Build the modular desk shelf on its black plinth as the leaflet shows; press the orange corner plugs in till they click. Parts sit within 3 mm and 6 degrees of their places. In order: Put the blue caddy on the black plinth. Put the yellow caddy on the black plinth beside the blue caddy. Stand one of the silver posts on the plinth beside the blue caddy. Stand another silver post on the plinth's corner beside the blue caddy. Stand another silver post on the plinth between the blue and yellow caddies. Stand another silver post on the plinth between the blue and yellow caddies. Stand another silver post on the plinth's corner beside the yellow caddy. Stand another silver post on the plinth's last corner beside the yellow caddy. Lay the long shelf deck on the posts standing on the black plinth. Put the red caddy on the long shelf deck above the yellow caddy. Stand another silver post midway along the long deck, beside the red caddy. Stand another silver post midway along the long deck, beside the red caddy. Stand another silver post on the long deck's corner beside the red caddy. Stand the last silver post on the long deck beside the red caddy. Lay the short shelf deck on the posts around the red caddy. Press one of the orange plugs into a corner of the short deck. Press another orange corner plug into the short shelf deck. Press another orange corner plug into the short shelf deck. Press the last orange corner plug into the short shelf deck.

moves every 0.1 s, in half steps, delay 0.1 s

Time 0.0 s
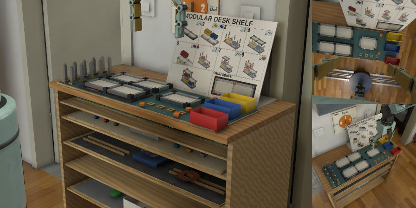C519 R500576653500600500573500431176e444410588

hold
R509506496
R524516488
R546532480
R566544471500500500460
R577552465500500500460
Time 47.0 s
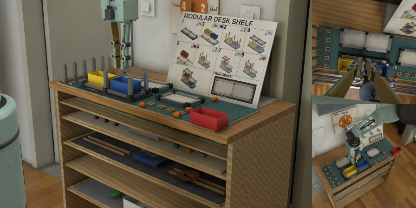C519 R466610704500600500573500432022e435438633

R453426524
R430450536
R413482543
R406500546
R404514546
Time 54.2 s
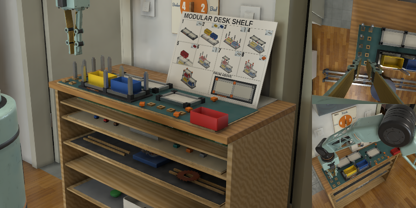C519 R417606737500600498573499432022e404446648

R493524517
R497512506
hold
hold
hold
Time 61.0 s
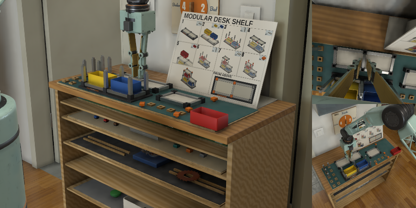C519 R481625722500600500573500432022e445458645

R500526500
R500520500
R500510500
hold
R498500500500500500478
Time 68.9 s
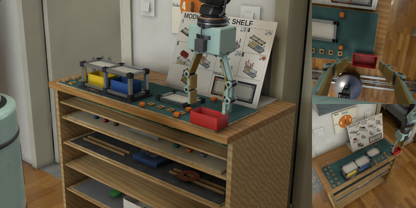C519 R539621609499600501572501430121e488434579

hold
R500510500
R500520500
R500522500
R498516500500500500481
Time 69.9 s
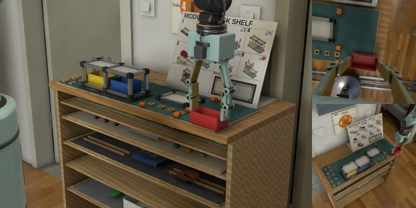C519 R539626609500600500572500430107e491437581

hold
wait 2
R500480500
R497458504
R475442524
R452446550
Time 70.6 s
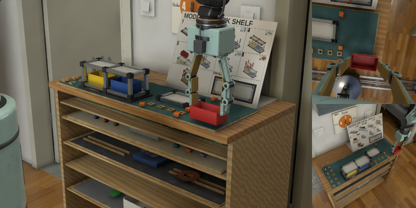C519 R539620609500600500571500430107e488434580

R437452570
R432460575
R429466577
R427468578
R427468578
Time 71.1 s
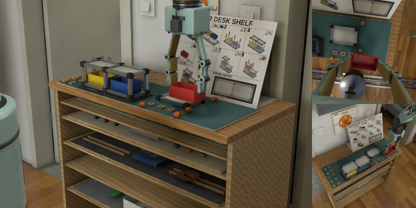C519 R521608628501600499571498430107e472426588

R427470580
R425470578
R425468578504498503500
R427470578
R427470580
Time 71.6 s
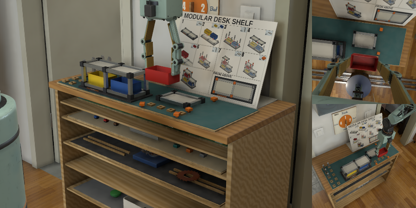C519 R502600649501600499572499431107e455420597

R426474582
R426476582
R426486582
R426490582502498502500
R424498582
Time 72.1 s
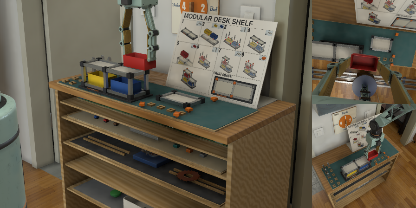C519 R482594670501600499572499431107e441419606

R424500584
R424502584
R424504584
R424508582503498505500
R427510580
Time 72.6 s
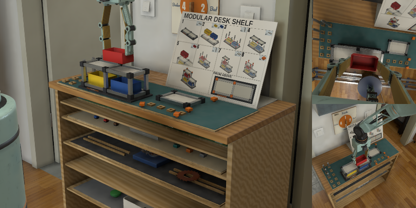C519 R462594692501600499573498431107e430423618

R434512573
R442512561
R462512542
R482514523
R494512509
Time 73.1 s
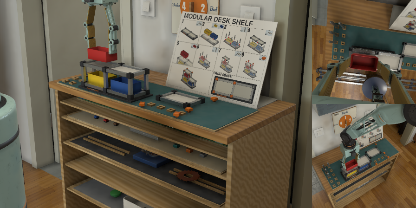C519 R447597707500600499573499432107e421429628

hold
hold
R500510500
R500520500
R500522502
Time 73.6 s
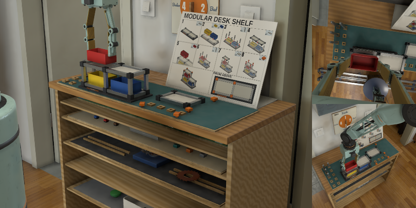C519 R447599708499600500573501432107e422430629

R500516500
hold
hold
hold
R500502500500500500510
R500502500500500500507
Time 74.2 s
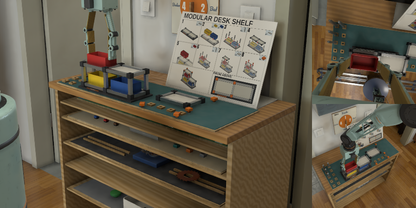C519 R447602708499600500573500432107e422432631

hold
hold
R499488504
R497468508
R486450524
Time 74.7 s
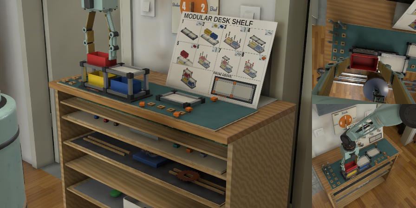C519 R447602708499600500573500432114e422431631

R470442552
R459452580500500498460
R453474593500500500460
R448500598500500500460
R448524598500500500460
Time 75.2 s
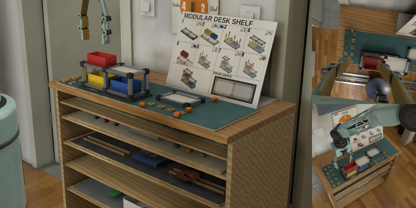C519 R439589723500600500573500432101e415432633

R449540592502500500460
R454558587504500501460
R463570573504500501464
R470574556
R481562535506500501500
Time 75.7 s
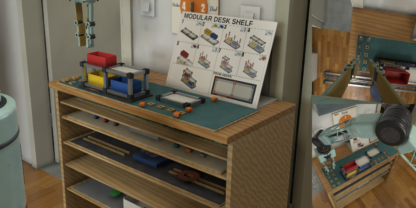C519 R427601746500600498573498432030e409450651

R491544519
R497526506
hold
hold
hold
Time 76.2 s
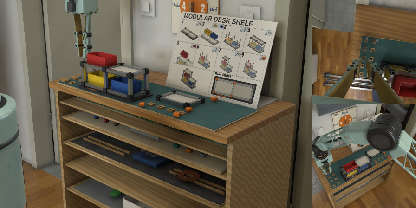C519 R424611751500600499573500432022e408458656

hold
R500516500
R498530500
R500540502
R500536500
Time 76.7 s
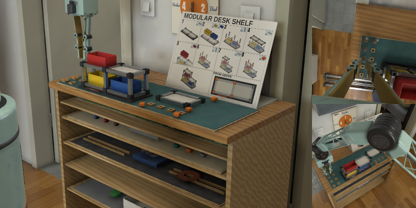C519 R424614751500600500573500432022e409459657

R500528500
R500518500500500500478
R500508500
R500506500
hold
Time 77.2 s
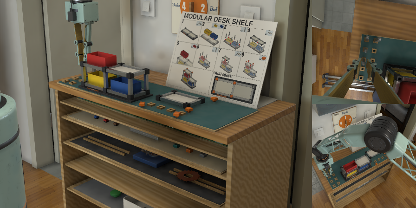C519 R424620751500600500573500432020e409463660

hold
hold
hold
R500480500
R501454496
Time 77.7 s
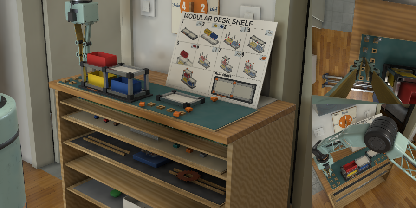C519 R424620751500600500573500432011e409463660

R506426481
R511412463
R516412444
R518416432
R522426425
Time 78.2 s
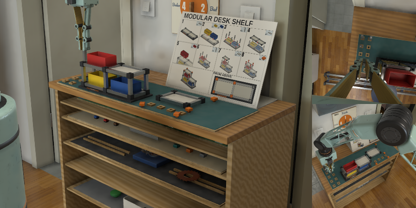C519 R426600742500600502573501432011e409448649

R525428419
R525436415
R526444409
R529458404
R532468400
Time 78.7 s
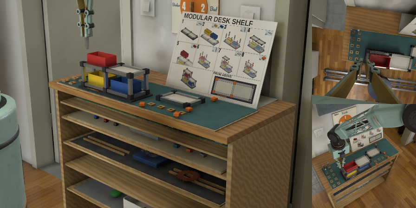C519 R433583720500600502573502432011e411428630

R534484400
R538498399
R547518407
R555534420
R557546451
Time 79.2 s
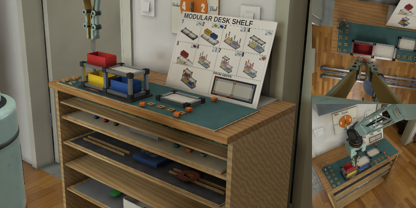C519 R443582694499600502573502432011e415416613

R553550477
R536544494
R516530499
R504514501
hold
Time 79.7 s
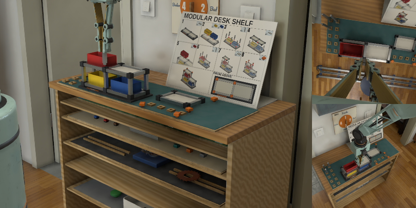C519 R452593690499600500573500431011e424420616

hold
hold
R500508500
R500516500
R500518500
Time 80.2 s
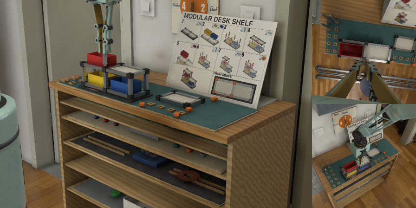C519 R452594690500600500573500432011e424420617

R500516500
R500510500
hold
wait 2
R500502500500500500511
hold
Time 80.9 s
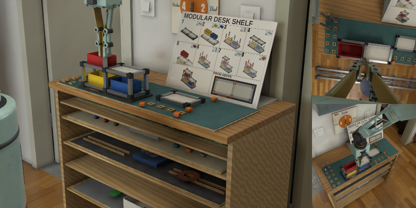C519 R452596690500600500573500432011e424422619

hold
hold
R500496500
R500478500
R500458502
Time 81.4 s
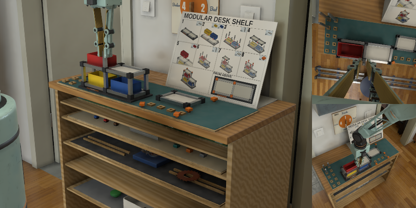C519 R452596690500600500573500432022e424422619

R499442508
R498442520
R498466542
R498496569
R496526589
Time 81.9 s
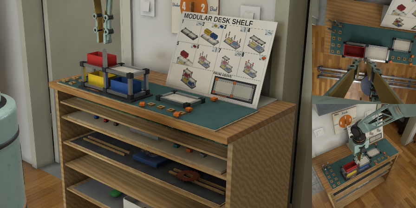C519 R452584694500600500573500432022e421418614

R493536596
R492542600
R492542602
R492540602
R493538604
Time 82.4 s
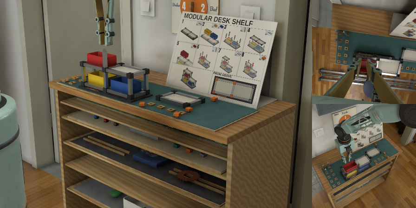C519 R450592719499600498573499432022e422434633

R496538603
R498538603
R498538603
R498540601
R498538589
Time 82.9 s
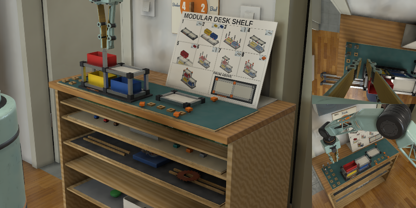C519 R449601746499600498573499432022e422455651

R499536573
R500532545
R500528520
R499516504
hold
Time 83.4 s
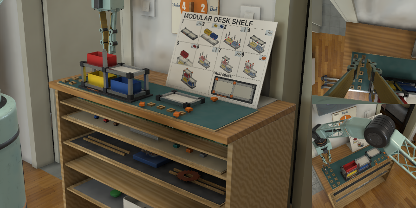C519 R449610762500600498573499432022e423471662

hold
hold
R502514500
R502530502
R500540502
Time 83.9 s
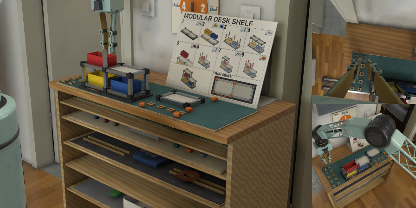C519 R449611762500600500573500432022e423471661

R500538500
R500526498
R500518500502500500478
hold
R500504500
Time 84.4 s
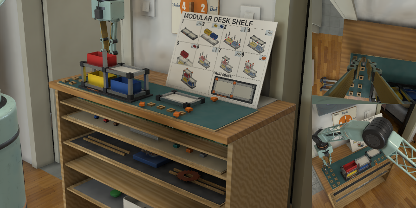C519 R449620762500600500573500432022e423475664

hold
hold
R500502500
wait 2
R500480500
R501458494
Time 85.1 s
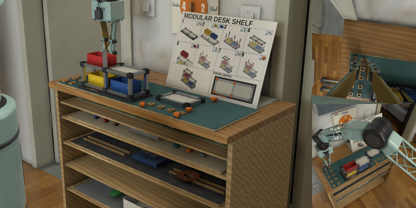C519 R449620762499600500573501432011e424475664

R510438469
R519438440
R525438419
R526442409
R529448406
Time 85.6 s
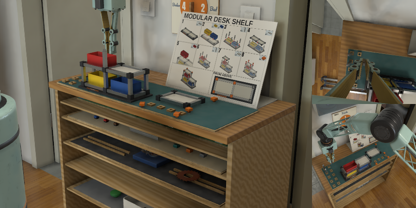C519 R452606751500600502573502432011e424459653

R527452405
R527454405
R528456403
R528460401
R528468401
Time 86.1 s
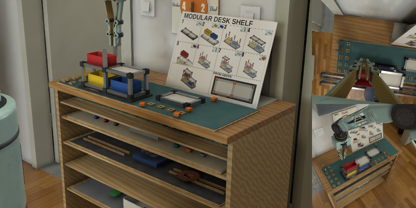C519 R459594726500600503573502432011e427438635

R526486413
R523504427
R516518454
R510520477
R503514494
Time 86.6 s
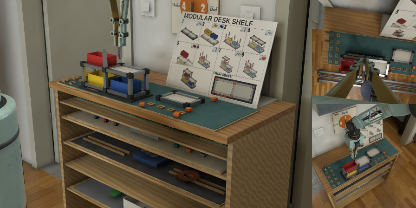C519 R465591705499600502573502432011e430428623

hold
hold
hold
R500508500
R500516500
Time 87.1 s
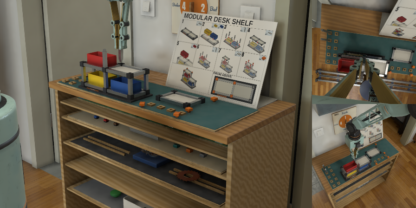C519 R466593704500600500573501432011e431429624

R502520500
R500516500
R500508500
hold
hold
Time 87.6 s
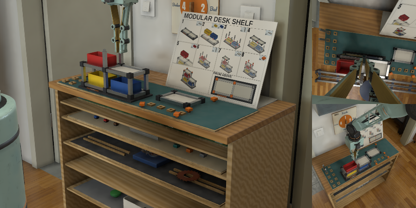C519 R466596704500600500573501432011e432430626

hold
R500502500500500500511
hold
hold
hold
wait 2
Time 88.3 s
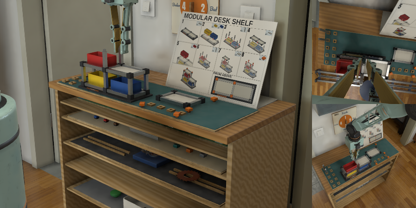C519 R466597704500600500573501432022e432430626

R500488500
R500466500
R497442506
R491426517
R478436541
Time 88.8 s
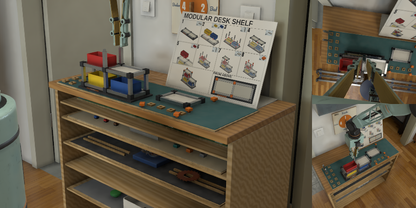C519 R466588705500600501573501432022e430427623

R463460569
R452498587
R445530590
R444550585
R446560584
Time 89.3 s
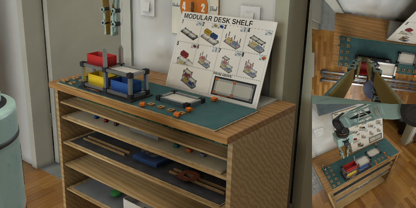C519 R454584724500600499573500432022e424431630

R446562584
R448560586
R448558588
R448558588
R451556583
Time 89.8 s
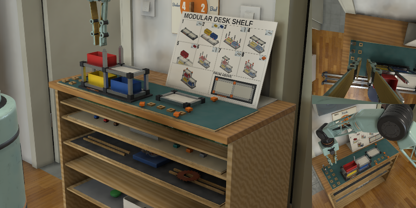C519 R441599746500600498573499432022e418450649

R457552571
R470544554
R484536530
R494526511
hold
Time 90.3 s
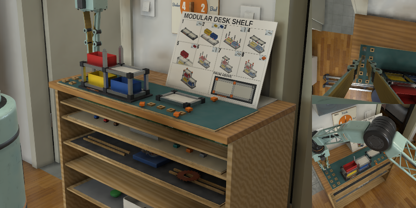C519 R433610760500600499573499432022e413466661

hold
hold
hold
R500516500
R500530500
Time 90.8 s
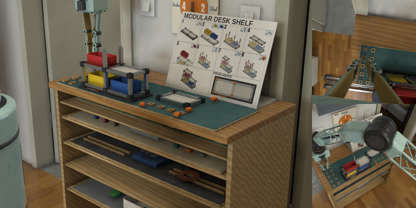C519 R432611760500600500573501432022e413466661

R500540500
R500538500
R500528500
R500518500500500500478
R500508500
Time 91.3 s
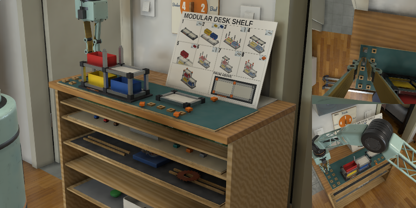C519 R432620760499600500573500432022e414470663

hold
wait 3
R500500500
hold
hold
R500480500
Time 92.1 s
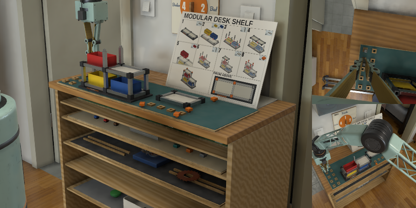C519 R432620760499600500573500432011e414471663

R499456494
R498436467
R495434436
R493434413
R492434407
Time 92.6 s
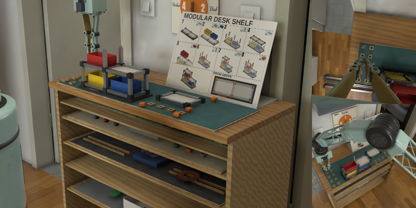C519 R432610754500600501573501432011e413459656

R493440405
R493442405
R493446403
R493454403
R494476409
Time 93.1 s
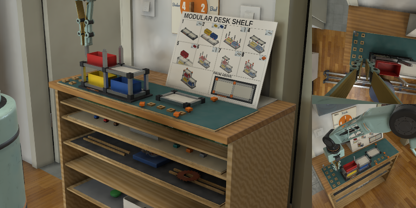C519 R430593729500600503573502432011e411434637

R494498422
R497514451
R498518475
R501514492
hold
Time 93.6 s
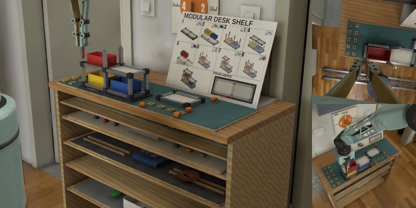C519 R428592712500600501573501432011e410426628

hold
hold
R498508500
R498516500
R500520502
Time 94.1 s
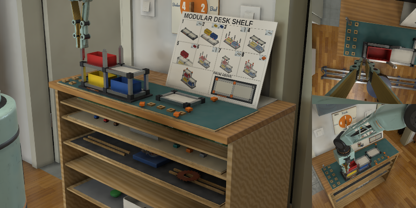C519 R429593712499600500573500432011e410427629

R500516500
R500510500
hold
hold
hold
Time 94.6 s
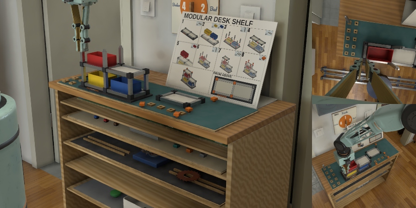C519 R428596712500600500573500432011e410428630

hold
R500504500500500500511
hold
hold
R500502500
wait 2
